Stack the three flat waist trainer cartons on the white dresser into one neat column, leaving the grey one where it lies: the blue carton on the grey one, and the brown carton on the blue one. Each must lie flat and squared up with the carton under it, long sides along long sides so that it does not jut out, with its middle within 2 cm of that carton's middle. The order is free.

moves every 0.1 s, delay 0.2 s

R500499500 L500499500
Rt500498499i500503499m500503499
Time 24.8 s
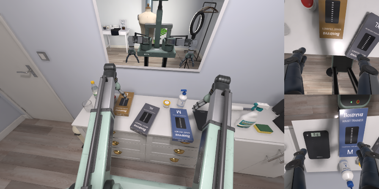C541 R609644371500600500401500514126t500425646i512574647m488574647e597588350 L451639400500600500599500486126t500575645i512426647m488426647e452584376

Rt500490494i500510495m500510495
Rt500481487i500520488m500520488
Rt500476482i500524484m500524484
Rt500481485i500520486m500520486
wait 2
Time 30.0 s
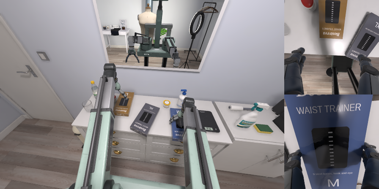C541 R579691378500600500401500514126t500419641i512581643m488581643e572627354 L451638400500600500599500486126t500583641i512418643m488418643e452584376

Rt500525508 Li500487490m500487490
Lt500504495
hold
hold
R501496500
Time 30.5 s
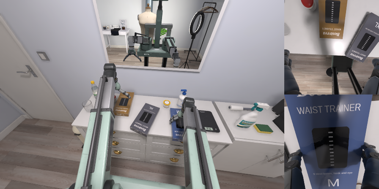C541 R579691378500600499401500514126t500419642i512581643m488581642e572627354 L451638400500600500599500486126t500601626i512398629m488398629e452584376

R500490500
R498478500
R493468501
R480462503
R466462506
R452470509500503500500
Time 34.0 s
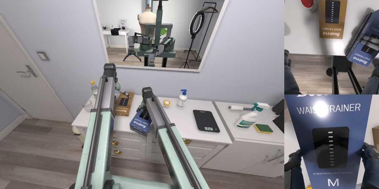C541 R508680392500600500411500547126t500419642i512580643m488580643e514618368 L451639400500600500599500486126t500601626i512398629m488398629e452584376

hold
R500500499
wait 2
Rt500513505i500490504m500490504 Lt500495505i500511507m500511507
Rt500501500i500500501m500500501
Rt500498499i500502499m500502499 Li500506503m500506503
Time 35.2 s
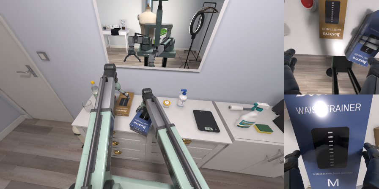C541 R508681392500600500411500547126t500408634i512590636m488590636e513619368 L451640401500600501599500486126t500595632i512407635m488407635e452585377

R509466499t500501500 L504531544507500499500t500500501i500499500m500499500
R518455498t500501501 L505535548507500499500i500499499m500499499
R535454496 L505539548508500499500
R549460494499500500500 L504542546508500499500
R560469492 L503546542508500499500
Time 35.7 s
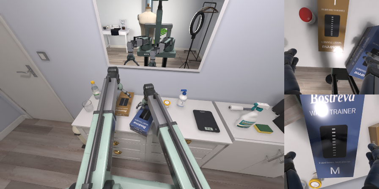C541 R513667392500600500411500546126t500405632i512592634m488592634e518608367 L453653419502600509599500486126t500592635i512410636m488410636e453596389

R565476491 L503549537508499499500
R567481491 L503548528507499500500
R566483491 L502544519506500500500
R562485492 L501534510504500500500
R556486493 L501524505
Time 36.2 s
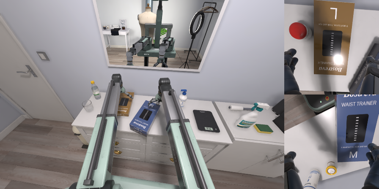C541 R539657388499600500411499546126t500405632i512592634m488592634e540599363 L454673434502598519599500486126t500593635i512409635m488409635e453613398

R543489494 L500513501
R530492496
R516496498
hold
hold
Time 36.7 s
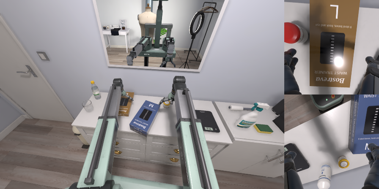C541 R557653386499600499411500546126t500405632i512592634m488592634e554596361 L454679436503598521599500486126t500593635i512409635m488409635e453619398

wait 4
R499499500 L500498500
hold
hold
hold
L501508501
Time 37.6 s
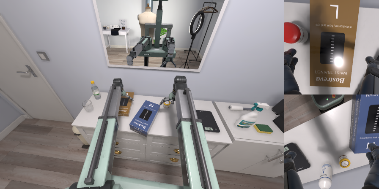C541 R557653386500600499411500546126t500405632i512592634m488592634e554596361 L454679436503598521599500486126t500593635i512409635m488409635e453619398

L501517503
L501526505
L501528506
L501524505
L501518503
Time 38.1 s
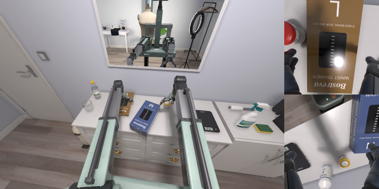C541 R557653386500600499411500546126t500405632i512592634m488592634e554596361 L454687437503598520599500486126t500593635i512409635m488409635e453625400

L500510502
L500506501
hold
hold
hold
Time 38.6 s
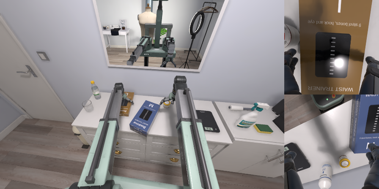C541 R557653386500600499411500546126t500405632i512592634m488592634e554596361 L455692438503598520599500486126t500593635i512409635m488409635e453630401

Lt500491505i500504503m500504503
hold
Lt500493505i500504503m500504503
Lt500501500i500504503m500504503
Lt500503498i500504503m500504503
hold
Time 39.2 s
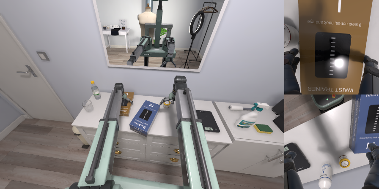C541 R557653386500600499411500546126t500405632i512592634m488592634e554596361 L455692438503598521599500486126t500586639i512413638m488413638e453630401

Li500504503m500504503
Li500504503m500504503
Lt500501500i500504503m500504503
Li500505503m500500499
Lt500498501i500503501m500503501
Lt500491505i500508503m500509504
Lt500482508i500515505m500516506
Lt500476510i500521507m500521508
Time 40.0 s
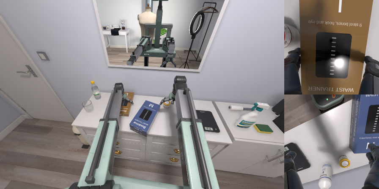C541 R557653386500600499411500546126t500405632i512592634m488592634e554596361 L454692438503598521599500486126t500588637i512419643m488418642e453630401

Lm500520507
R500499500 Li500520507m500520507
Lt500478508
hold
Li500520506
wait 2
L501495500
L501488500
L501475500
L502462498
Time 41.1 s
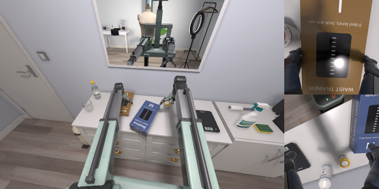C541 R557653386500600499411500546126t500405632i512592634m488592634e554596361 L455692438503598520599500486126t500584639i512423644m488422644e454629401

L507449493
L514444486500501500500
L525447477500504500500
L535457468500507500500
L543471460500509500500
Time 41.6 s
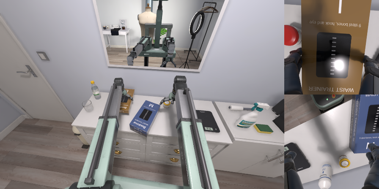C541 R557653386500600499411500546126t500405632i512592634m488592634e554596361 L457677436503598520599500486126t500584639i512423644m488422644e455617399

L548484456500510500500
L550492454500511500500
L551496454500511499500
L551498454500511499500
L551498454500511499500m500517506
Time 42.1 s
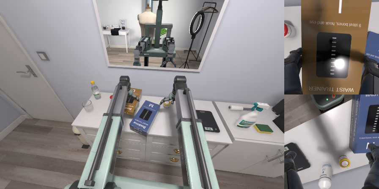C541 R557653386500600499411500546126t500405632i512592634m488592634e554596361 L476665418505598520596501472126t500584639i512423644m488422644e472607379

L551499454500511500500
L549499456500510500500
L543500460499509500500
L536502467499507500500
L526504476
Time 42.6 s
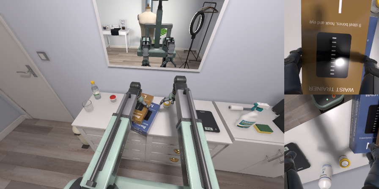C541 R557653386500600499411500546126t500405632i512592634m488592634e554596361 L497665399508598520591501458126t500584639i512423644m488422644e487608361

L517505484500502499500
L509503492
L504501496
hold
hold
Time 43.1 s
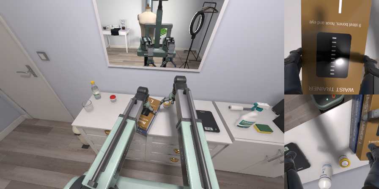C541 R557653386500600499411500546126t500405632i512592634m488592634e554596361 L506668390510598519588500453126t500584639i512423644m488422644e492609356

hold
L499501500
L499504500501499501500i500520506
L499506500
L500506499
L500504499501500500500
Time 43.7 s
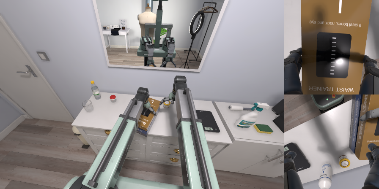C541 R557653386500600499411500546126t500405632i512592634m488592634e554596361 L506669390509598519589501454126t500584639i512423644m488422644e492611355

L500503499
hold
hold
hold
hold
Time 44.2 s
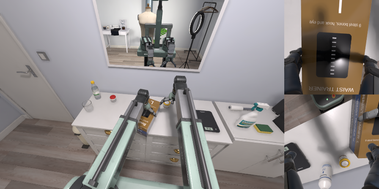C541 R557653386500600499411500546126t500405632i512592634m488592634e554596361 L506671390509598520589501454126t500584639i512423644m488422644e492612355

L500500500
hold
L500500500
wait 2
L500500499t500489505i500510504m500508503
Lt500499500i500500501m500500501
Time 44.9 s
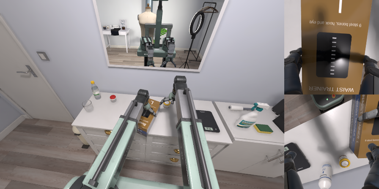C541 R557653386500600499411500546126t500405632i512592634m488592634e554596361 L506672390510598520589501454126t500585639i512423644m488422644e492613355

L500499499t500502499i500498499m500498499
L500498500t500504497i500497497m500496497
L500497500t500509493i500490492m500490492
L500495500t500510491i500484489m500485489
L500489499t500507495i500487492m500489493
L500480499t500502499i500493496
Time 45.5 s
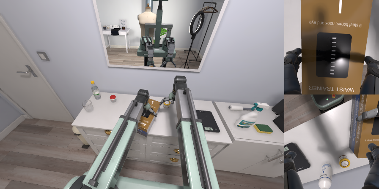C541 R557653386500600499411500546126t500405632i512592634m488592634e554596361 L506671390509598520589501454126t500592634i512416640m488415639e492613355

L499464498
L499450496t500498502
L499443493
L499445491
L499457491
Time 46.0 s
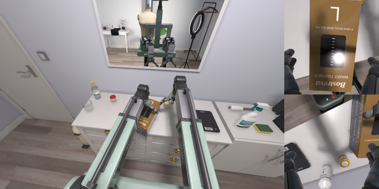C541 R557653386500600499411500546126t500405632i512592634m488592634e554596361 L506656389509598520589501454126t500595632i512406634m488406634e492600354

L499470493
L500483496
hold
hold
hold
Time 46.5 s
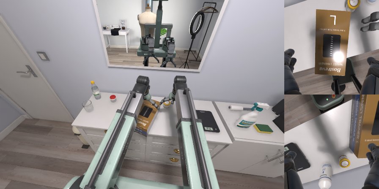C541 R557653386500600499411500546126t500405632i512592634m488592634e554596361 L506644387509598520589501454126t500595632i512406634m488406634e492590352

hold
hold
hold
hold
hold
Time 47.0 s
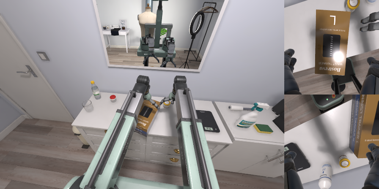C541 R557653386500600499411500546126t500405632i512592634m488592634e554596361 L506644387509598520589501454126t500595632i512406634m488406634e492590352

hold
hold
hold
hold
hold
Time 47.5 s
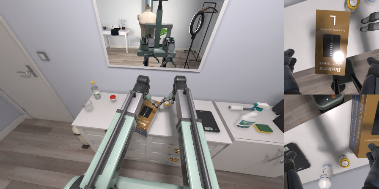C541 R557653386500600499411500546126t500405632i512592634m488592634e554596361 L506644387509598520589501454126t500595632i512406634m488406634e492590352

done
